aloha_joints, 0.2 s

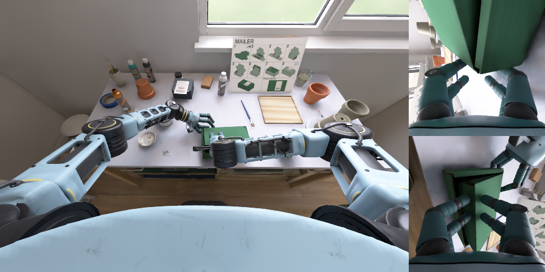R joints 62 31 -98 127 23 -91 95, 391 -44 866, 56 3 -83, 83 6 56, 15, tips 19 -18 126, 19 14 126, -19 13 126, -19 -18 127. L joints 60 15 -94 42 -32 54 86, 530 -24 793, -6 -85 -52, -15 52 -84, 30, tips 19 23 131, 19 -23 131, -19 -23 131, -19 23 131. Torso joints 711. Base. Head 1 60. Camera 120 1 1395, 50 1 -86, 1 -100 0
[1.044, 0.255, -1.637, 0.732, -0.555, 0.934, 1.500, 0.27, 0.019, 0.023, 0.131, 0.019, -0.023, 0.131, -0.019, -0.023, 0.131, -0.019, 0.023, 0.131, 1.078, 0.549, -1.709, 2.224, 0.406, -1.582, 1.662, 0.14, 0.019, -0.018, 0.126, 0.019, 0.014, 0.126, -0.019, 0.013, 0.126, -0.019, -0.018, 0.127, 0.711, 0.000, 0.000, 0.000, 0.012, 1.040]

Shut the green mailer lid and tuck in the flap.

[1.043, 0.256, -1.638, 0.738, -0.554, 0.930, 1.508, 0.26, 0.019, 0.022, 0.131, 0.019, -0.024, 0.131, -0.019, -0.023, 0.131, -0.019, 0.023, 0.131, 1.070, 0.545, -1.693, 2.198, 0.463, -1.569, 1.637, 0.11, 0.019, -0.015, 0.127, 0.019, 0.013, 0.126, -0.019, 0.013, 0.126, -0.019, -0.014, 0.127, 0.711, 0.000, 0.000, 0.000, 0.012, 1.040]
